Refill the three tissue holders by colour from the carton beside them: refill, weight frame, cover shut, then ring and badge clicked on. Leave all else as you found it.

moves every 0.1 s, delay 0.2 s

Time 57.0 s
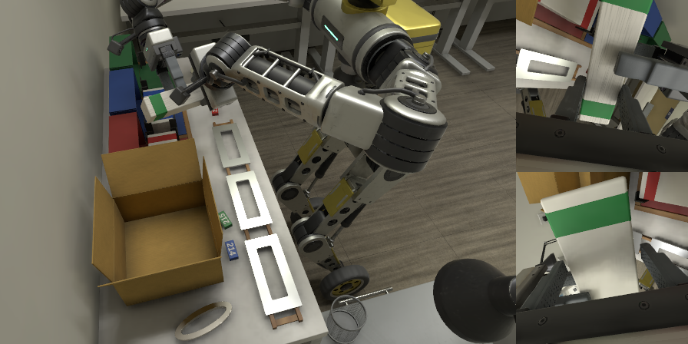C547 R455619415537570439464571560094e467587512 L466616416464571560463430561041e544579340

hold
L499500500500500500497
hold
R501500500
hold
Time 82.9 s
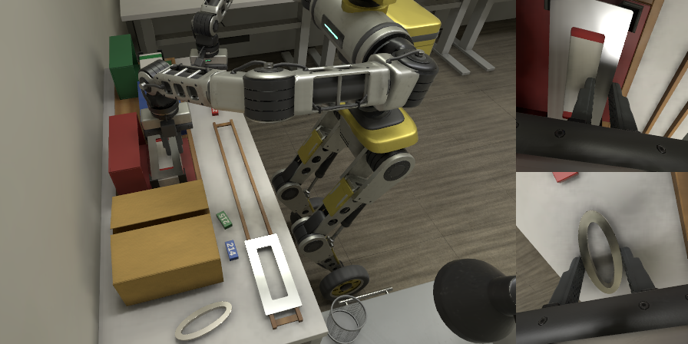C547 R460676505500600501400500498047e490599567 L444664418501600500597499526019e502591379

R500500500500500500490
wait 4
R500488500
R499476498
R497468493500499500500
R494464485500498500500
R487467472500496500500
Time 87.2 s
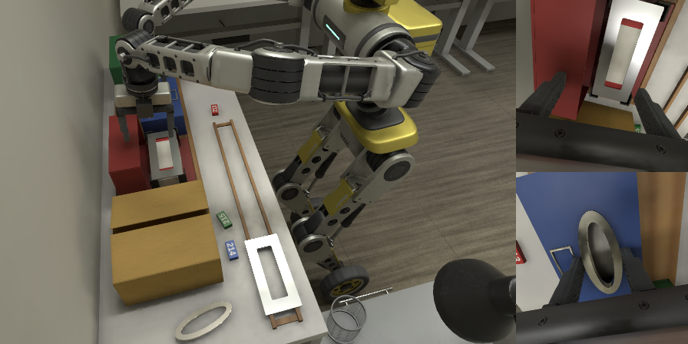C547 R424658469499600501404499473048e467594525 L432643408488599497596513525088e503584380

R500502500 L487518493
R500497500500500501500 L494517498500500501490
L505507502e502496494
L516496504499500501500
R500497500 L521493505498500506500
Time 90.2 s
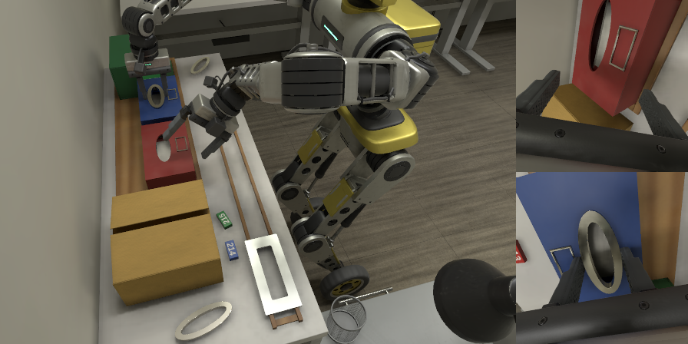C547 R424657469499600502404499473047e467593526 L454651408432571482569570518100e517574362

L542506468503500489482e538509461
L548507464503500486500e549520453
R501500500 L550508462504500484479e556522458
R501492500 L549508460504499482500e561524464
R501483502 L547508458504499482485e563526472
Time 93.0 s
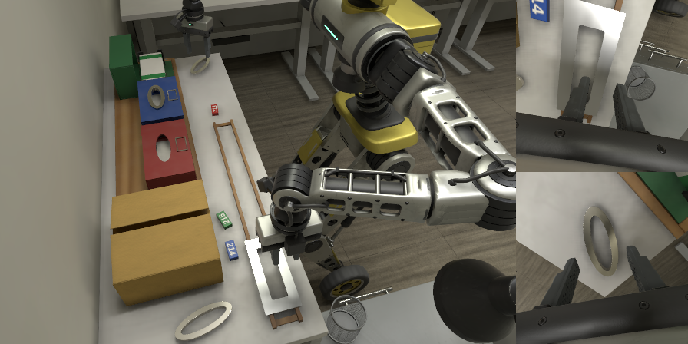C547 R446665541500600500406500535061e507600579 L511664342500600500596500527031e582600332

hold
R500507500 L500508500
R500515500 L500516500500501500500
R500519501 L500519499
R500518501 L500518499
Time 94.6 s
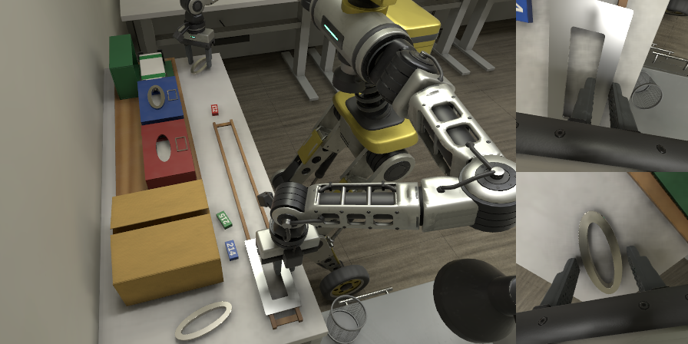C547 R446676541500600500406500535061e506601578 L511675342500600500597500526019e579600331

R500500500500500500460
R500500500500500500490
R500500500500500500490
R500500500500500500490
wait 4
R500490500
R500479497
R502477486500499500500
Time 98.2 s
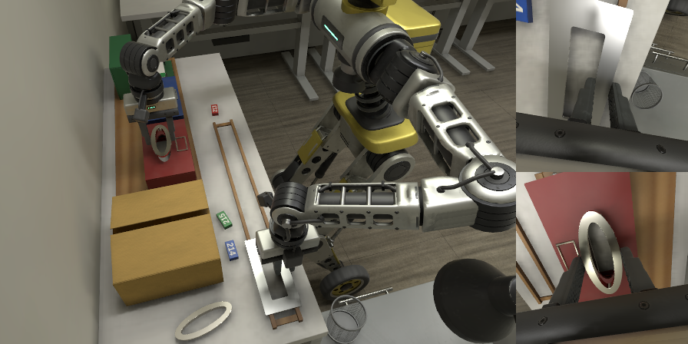C547 R438652416500600500403500474047e474595479 L511675342500600500597500526019e579600331

R500506501501500500500
R500512501501500501500
R500513501
R500511501
R500512500
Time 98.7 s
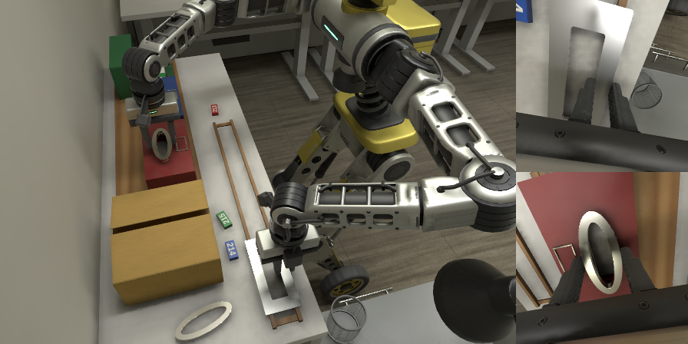C547 R438656416499600501403499474047e474596478 L511675342500600500597500526019e579600331

R500515500
R500521500 L499500500
R500526500
R500527500
hold
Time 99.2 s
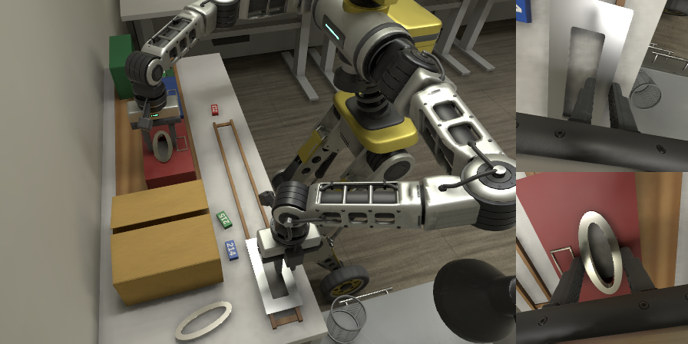C547 R438657417498600500403498474048e474597479 L512675342500600500597500526019e579600331

hold
R500524500
R500516500
R500507500
R500501500
R500497500e500494500
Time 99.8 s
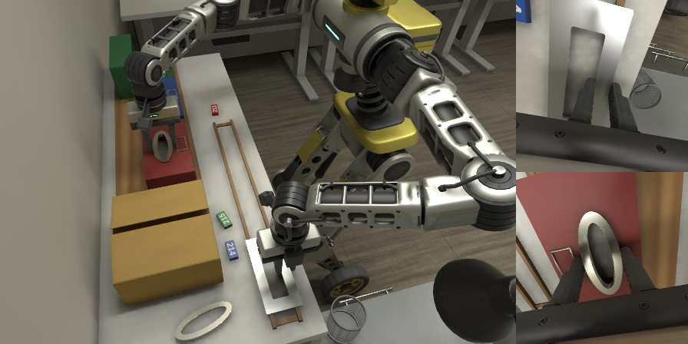C547 R438657417499600501403499474047e474598478 L511675342500600500597500526019e579600331

R500496500
hold
R500499500
hold
R500498500
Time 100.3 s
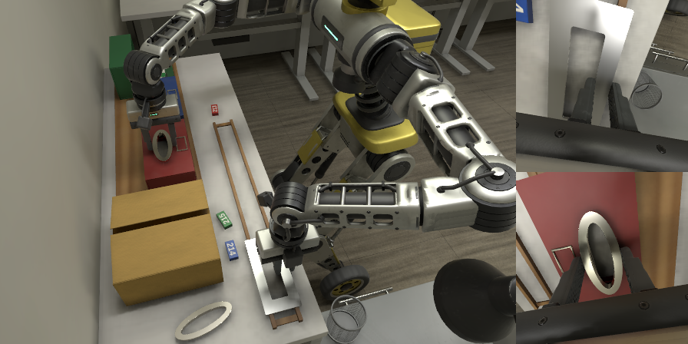C547 R438656417499600501403499474047e474596479 L511675342500600500597500526019e579600331

R500491500
R500485500
R500489500
hold
R500500500
hold
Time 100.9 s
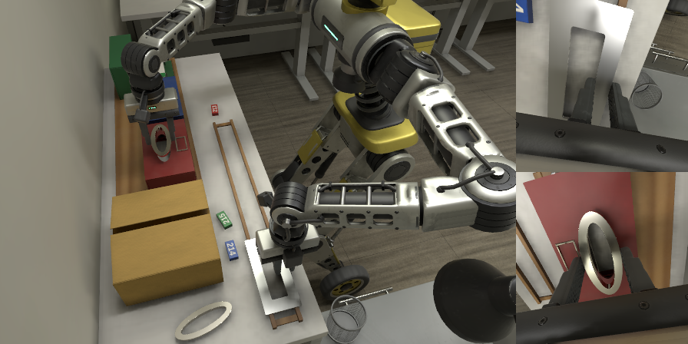C547 R438652417499600501403499474047e474594479 L511675342500600500597500526019e579600331

hold
R500507500501500501500
R500514500502500501500
R501514500502500501500
R500509500501500501510
R500504500500500500508
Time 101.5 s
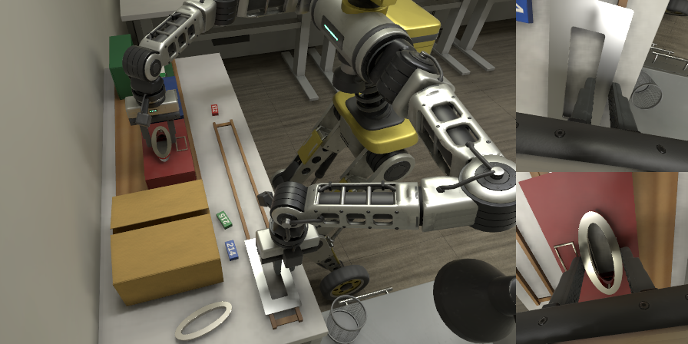C547 R438655417498600503403499474047e475596478 L511675342500600500597500526019e579600331

hold
R500497501498500498500
R500495501497500497474
R500496500
R500499500499500500500
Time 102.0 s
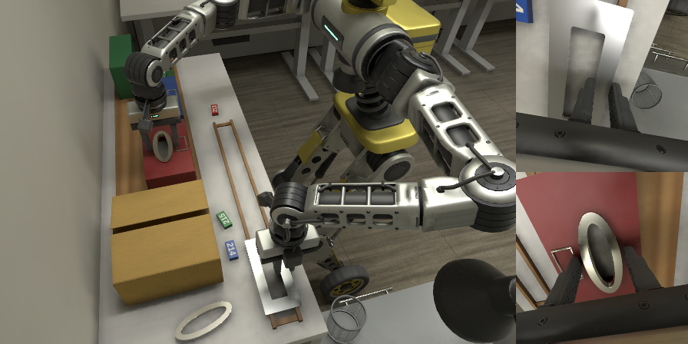C547 R438657417499600502403499474055e474597478 L511675342500600500597500526019e579600331

hold
R499501500
R500505500
R500511500
R500514500
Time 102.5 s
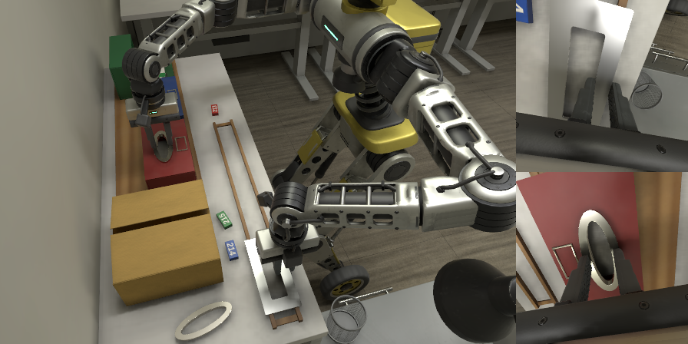C547 R438656417500600500403500474029e474597479 L511675342500600500597500526019e579600331

R500519500
R500525500
R500529501
R500529501
hold
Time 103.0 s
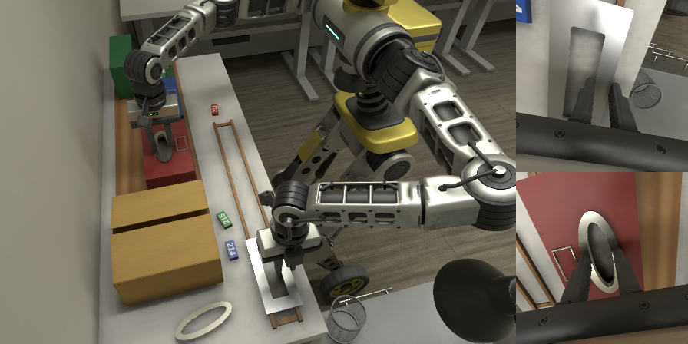C547 R438657417499600499403499474029e474598479 L512675342500600500597500526019e579600331

hold
R500528500
R500521500
R500512501
R500504501e499496501
R500498500501500500526e501494499
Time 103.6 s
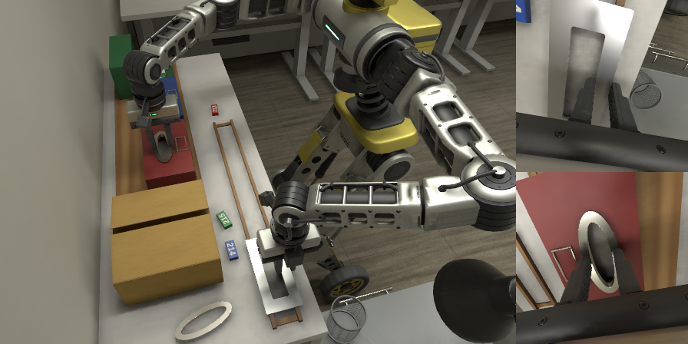C547 R438657417500600500403500474029e474598479 L511675342500600500597500526019e579600331

R500496500 Le500498499
hold
hold
R500500500
R500504500
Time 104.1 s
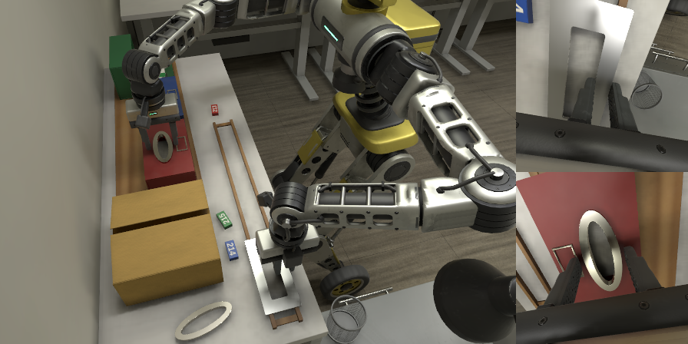C547 R438656417500600501403500474055e474597479 L511675342500600500597500526019e580601331

R500506500
R500504500
R500502500
hold
R500501500500500500460
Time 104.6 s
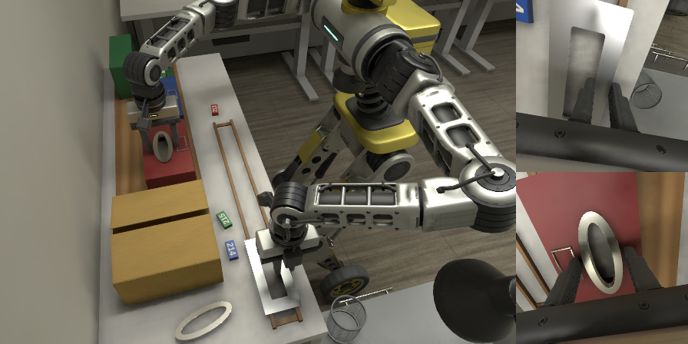C547 R438657417500600501403500474056e474597479 L511675342500600500597500526019e580600331

R500501500500500500460
R499501500500500500460
R499501500500500500490
R500501500499500500490
R500499500499500500490
R500497500500500500500
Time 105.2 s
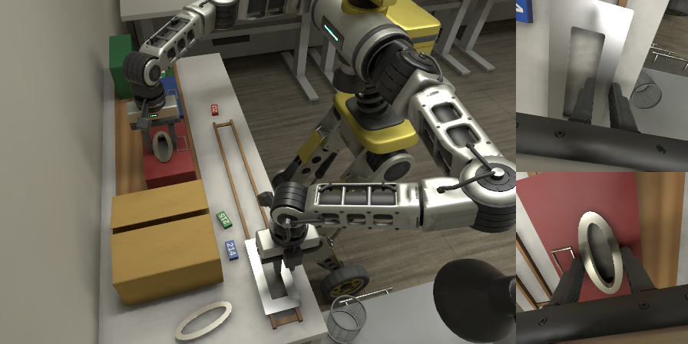C547 R438657417500600501403500474047e474597479 L511675342500600500597500526019e579600331

hold
hold
hold
R500501500
R500502500500500500510
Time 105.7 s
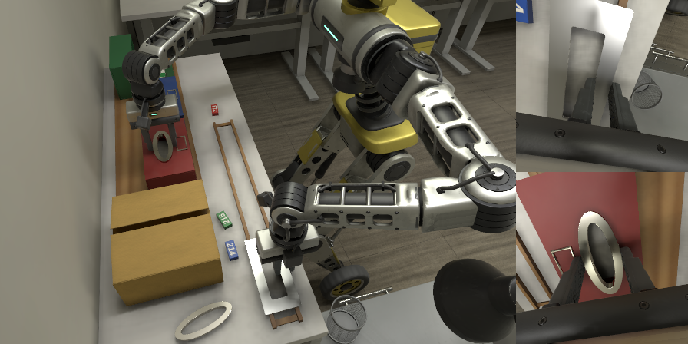C547 R438657417500600500403500474047e474597479 L511675342500600500597500526019e579600331

R500502500500500500507
L500499500
L499493501
R500499500 L499487504
R500491501 L497489514
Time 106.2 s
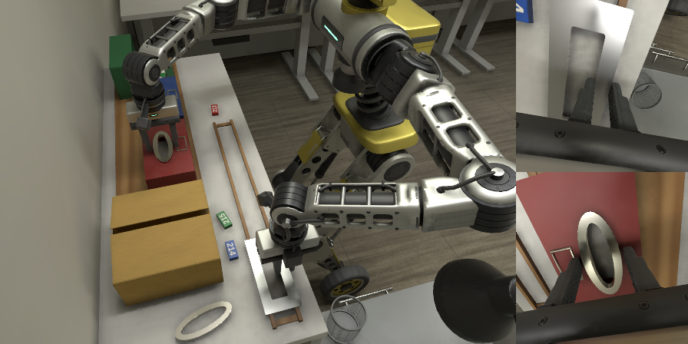C547 R438657417500600500403500474054e474598479 L511675342500600500597500526019e580600331

R501483502 L493495525
R504483507500498500500 L489498539
R509487515500494500500e491485524 L486499550
R516493528500485500500 L485499556
R522499538500477500503 L484498558
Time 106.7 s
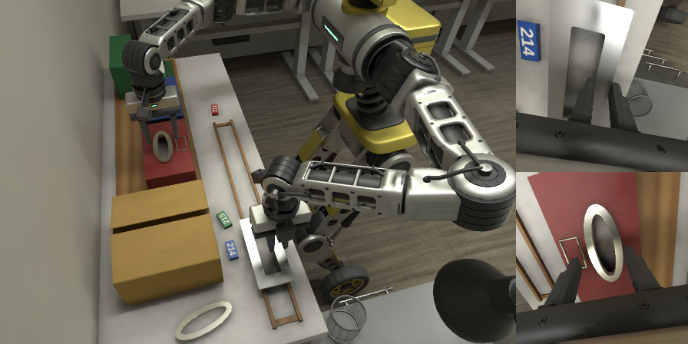C547 R439651419500600500404500471054e473594481 L507671356500600500597500526019e574598331

R525504542500472500500 L485498559
R526506541500468499500 L485499558
R524507540500467499500e497500544 L484499558
R521508539500467499500e500500542 L484498558
R520508540500467499500e503501542 L484498558
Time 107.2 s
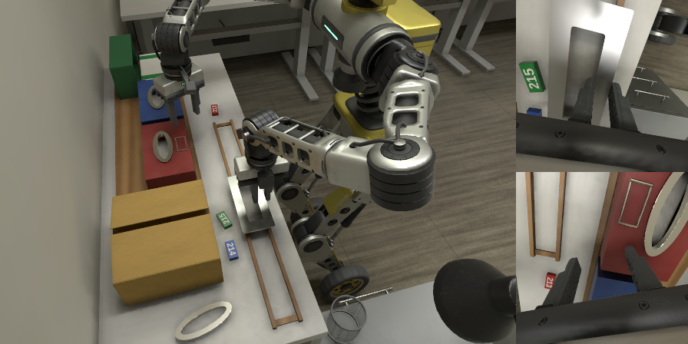C547 R453652442500600500433500425057e467590512 L498670391500600499597500525019e540593338

R518509541501467500500 L484499558
R515510544501468500500 L485499558
R512512546500469499500 L485499557e458501546
R509515544500472499500 L487502550e467501542
R506518538501477500500 L489504540
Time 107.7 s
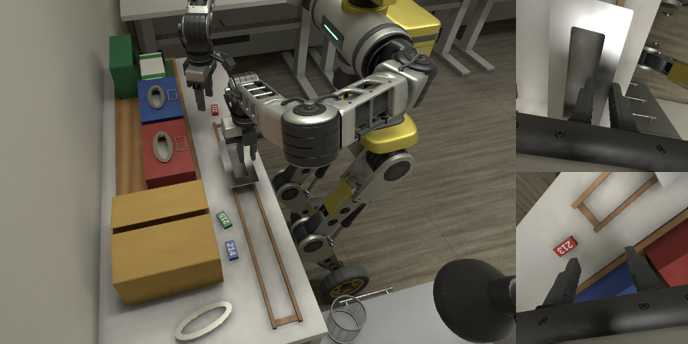C547 R462657463500600500484500401057e469591531 L490670420501600499597500526019e517592354

R504518525501486500500 L492506527
R502516513500494500500 L495507517
R500510505 L497510510
L498511506
L500507503
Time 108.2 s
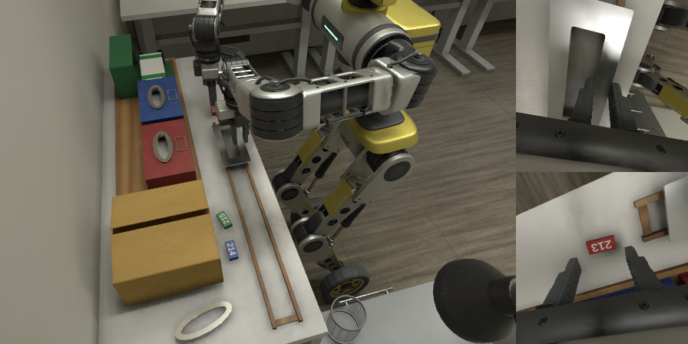C547 R464666478500600500514500401057e475597548 L485673438500600500597500526019e505595372

L500502500
hold
hold
R501507499500499500500 L500501499499500500510
R501515499 L500501500499500500508
R501519500500499499500e498505497
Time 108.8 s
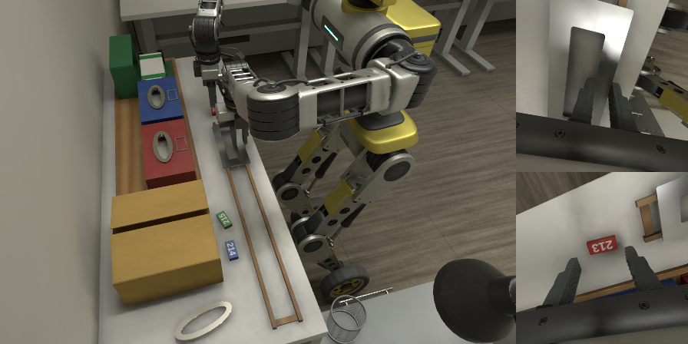C547 R464667478500600500514500401057e475598547 L485675439500600500597500526019e504597373

R501519500500499500500 L500498500
R501516500500499500500 L500491498500501501500
R500511500 L499485496500502501503
R500505500 L498488490500504501500
R501502500500500500460 L498493480499508501509
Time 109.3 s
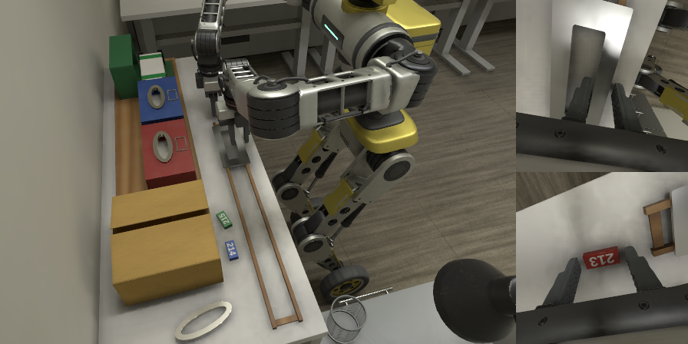C547 R464676478500600500515500401057e474600546 L485673438499600499597501525027e504596373

R500500500500500500460 L496495465498517502500
R500500500500500500460 L494494454497525503509e522490469
R500500500500500500490 L494494449496530504500
R500500500500500500490 L494494449494533504510
R500500500500500500490 L493494450493534503500
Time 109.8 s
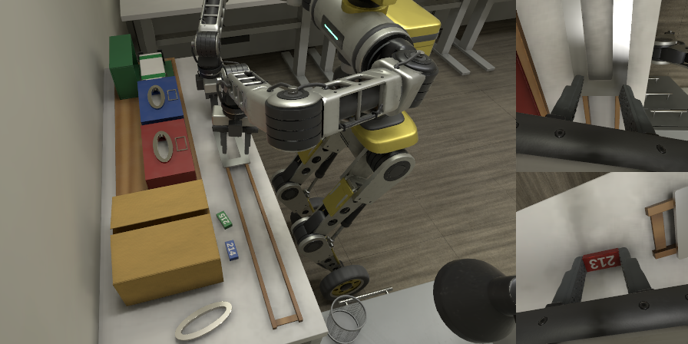C547 R464677478500600500516500401043e474601546 L482668421494600496600505494047e511591362

L493494451493533503500
L494494450492533503500e532493476
L494494449491533502500
L493495450492529501500
L494498454493524501500
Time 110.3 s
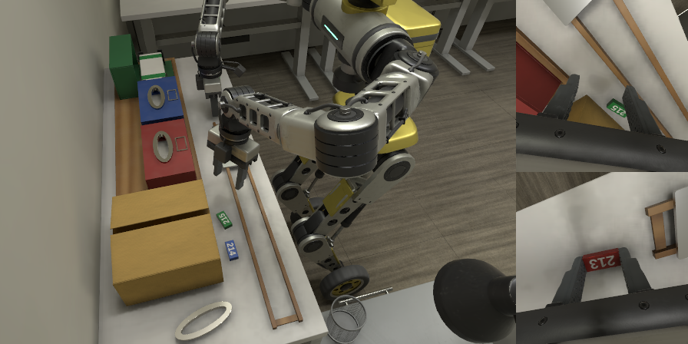C547 R465677478500600500516500401043e474601546 L479665393484598490576506435057e528588346

L496502466495516501500
L498505479497508500500
L499504490
hold
hold
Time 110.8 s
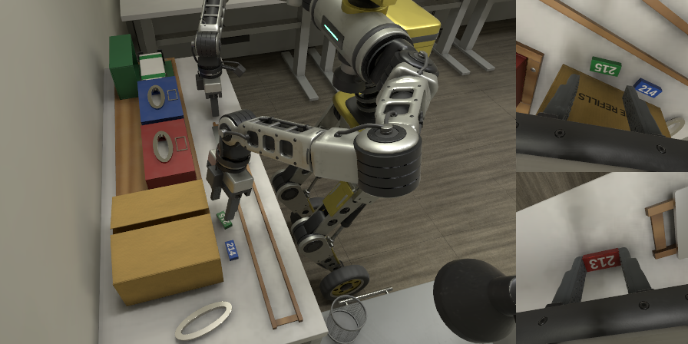C547 R465677478500600500516500401043e474601546 L477666374479597487552500414057e541589338

hold
hold
R500491498 L500508501
R500483494 L500516501
R501481484 L501519500
R502481471500499500500 L501519500501501501500e498505500
